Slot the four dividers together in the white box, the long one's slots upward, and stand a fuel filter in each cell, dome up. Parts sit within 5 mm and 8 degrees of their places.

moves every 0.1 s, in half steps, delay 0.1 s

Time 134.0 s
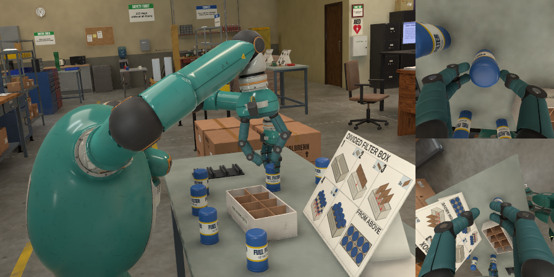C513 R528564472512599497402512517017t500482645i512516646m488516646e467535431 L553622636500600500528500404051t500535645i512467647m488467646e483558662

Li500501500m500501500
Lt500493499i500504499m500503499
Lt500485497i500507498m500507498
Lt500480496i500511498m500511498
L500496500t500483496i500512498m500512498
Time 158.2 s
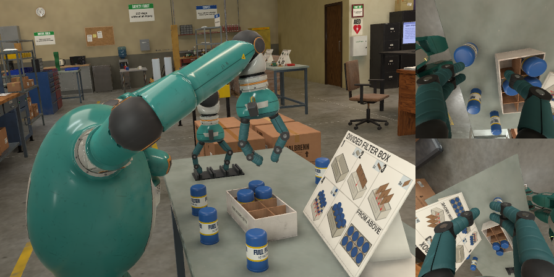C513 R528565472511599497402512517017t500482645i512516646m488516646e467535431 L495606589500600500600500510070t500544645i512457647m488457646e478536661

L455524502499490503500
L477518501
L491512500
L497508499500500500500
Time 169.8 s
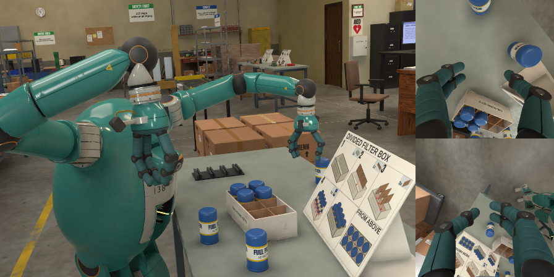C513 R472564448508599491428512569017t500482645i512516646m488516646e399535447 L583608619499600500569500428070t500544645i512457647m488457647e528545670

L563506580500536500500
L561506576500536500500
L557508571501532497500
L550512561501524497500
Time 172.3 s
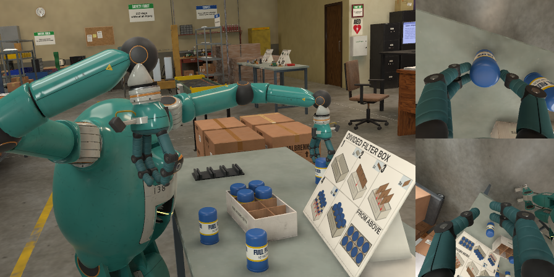C513 R472564448508599491428512569017t500482645i512516646m488516646e399535447 L602622646500600500540500408049t500536646i512469647m488469647e531555668

Lt500481496i500509498m500509498
Lt500481495i500512497m500512497
L500496500i500514497m500514497
L499480498500504500500
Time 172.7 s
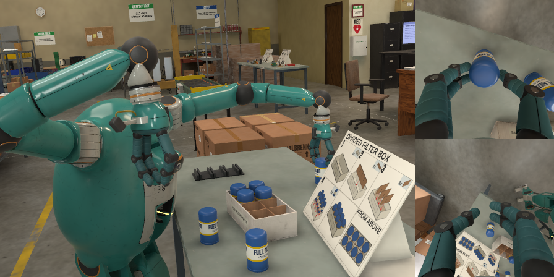C513 R472564448508599491428512569017t500482645i512516646m488516646e399535447 L602622646500600500540500408046t500532645i512469647m488469647e531555668

L498458494500508500500
L485436480500518500500
L473426462500526500500
L459432441500530500500
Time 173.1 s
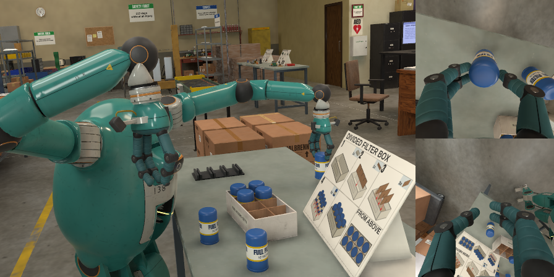C513 R472564448508599491428512569017t500482645i512516646m488516646e399535447 L601614644500600500533500406045t500532645i512469647m488469647e530552669

L449448428500532500500e490468507
L443462420499532503500e492474501
L441470419499532503500e497480497
L440476417500532500500
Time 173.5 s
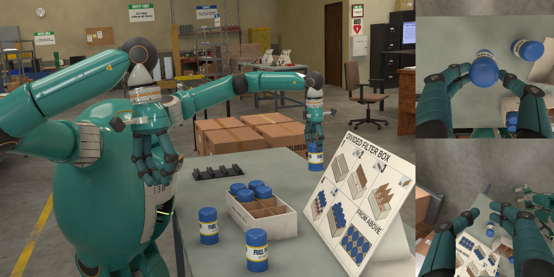C513 R472564448508599491428512569017t500482645i512516646m488516646e399535447 L591603629500600500510500401045t500532645i512469647m488469647e528545670

L440482417500532500500
L441480414498534501500
L439482415499532503500
L439482415501532502500
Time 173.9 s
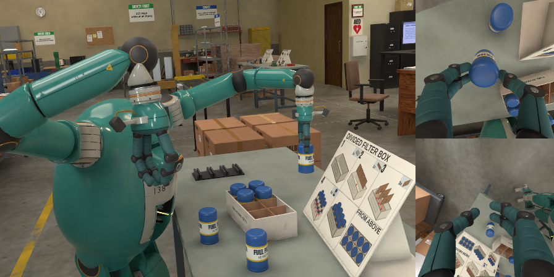C513 R472564448508599491428512569017t500482645i512516646m488516646e399535447 L578598611501600500486500401045t500532645i512469647m488469647e528543668

L439484415500532500500
L441482414498532501500e514488457
L441482414499532503500e515486450
L439482415500532500500e516488445
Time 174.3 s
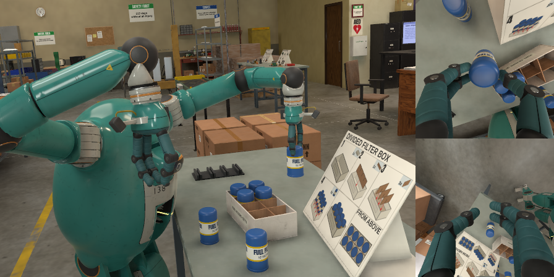C513 R472564448508599491428512569017t500482645i512516646m488516646e399534447 L563594590500600499460499409045t500532645i512469647m488469647e532540657

L439488415500532500500e518494440
L441482414500532500500e513490435
L440484417500532500500e512490432
L446486425498526501500e507492436
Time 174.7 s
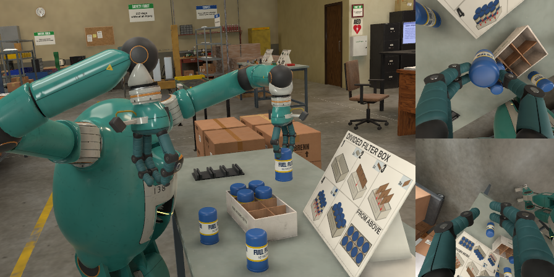C513 R472564448508599491428512569017t500482645i512516646m488516646e399535447 L552592574500600500441500419045t500532645i512469647m488469647e535539646

L454496435498520501500e506496443
L469500454500512500500
L482506473
L493504488
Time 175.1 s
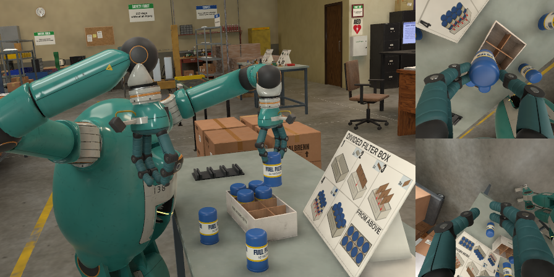C513 R472565448507599491428512569017t500482645i512516646m488516646e399535447 L542590560500600500429500429045t500532645i512469647m488469647e536538634

L497504497
hold
hold
hold
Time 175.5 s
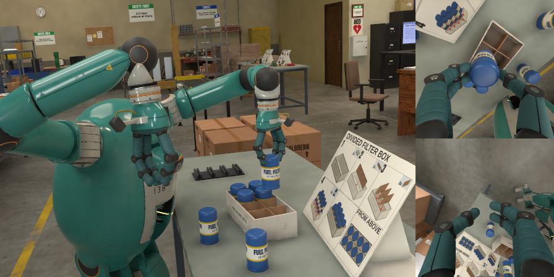C513 R472564448508599491428512569017t500482645i512516646m488516646e399535447 L541591558500600500429500429045t500532645i512469647m488469647e537538633

L503518497
L503536492
L500550496501500502500
L499550498
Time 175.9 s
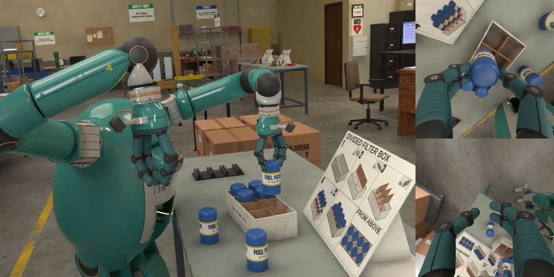C513 R472564448508599491428512569017t500482645i512516646m488516646e399535447 L541597557500600500429500429045t500532645i512469647m488469647e537540632

L500544500
L500536500
L500542500
L500552500
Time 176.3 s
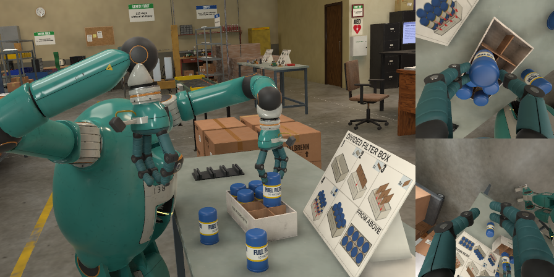C513 R472564448508599491428512569017t500482645i512516646m488516646e399535447 L542606557499600500429500429045t500532645i512469647m488469647e538545632

L500558500
L499556498
L497546499
L500530500t500487497i500511498m500511498
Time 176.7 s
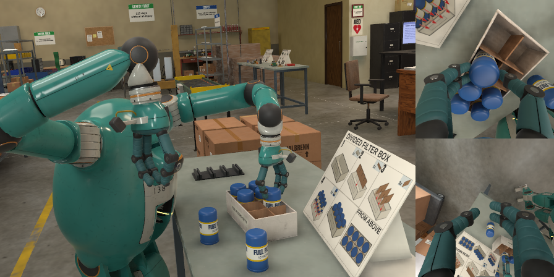C513 R472564448508599491428512569017t500482645i512516646m488516646e399535447 L541619557499600500429500429045t500532645i512469647m488469647e540551631

L500514500t500496499i500504499m500504499
Lt500501500i500499500m500499500
Lt500502500i500498500m500498500
Lt500503500i500497500m500497500
Lt500504500i500496500m500496500
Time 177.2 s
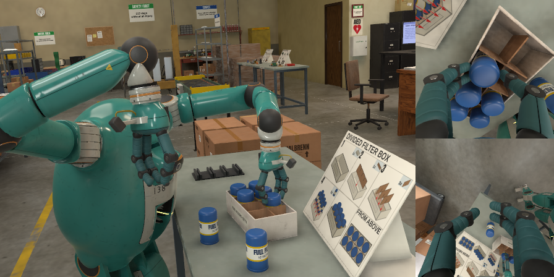C513 R472564448508599491428512569017t500482645i512516646m488516646e399535447 L541621557499600500429500429050t500534645i512467647m488467647e540554631

Lt500509500i500491500m500491500
Lt500507500
Li500495500
Lm500498500
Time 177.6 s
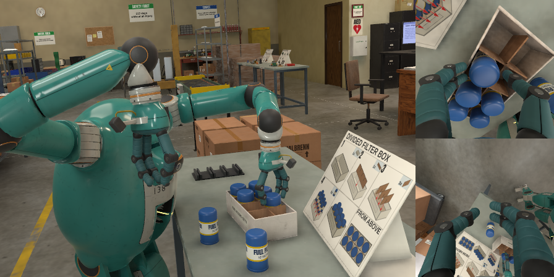C513 R472564448508599491428512569017t500482645i512516646m488516646e399535447 L541621557499600500429500429066t500542645i512459647m488459647e540554631

hold
hold
L500482500
L500460500500502500500e496472500
L498434494500510500500
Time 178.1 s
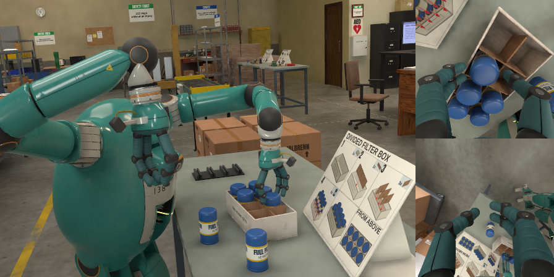C513 R472564448508599491428512569017t500482645i512516646m488516646e399535447 L541617557499600500429500430066t500542645i512459647m488459647e539551631

L494420485500520500500t500502500i500497500m500498500
L488424462500528500500
L482434438500532500500i500498500
L475458417502532499500
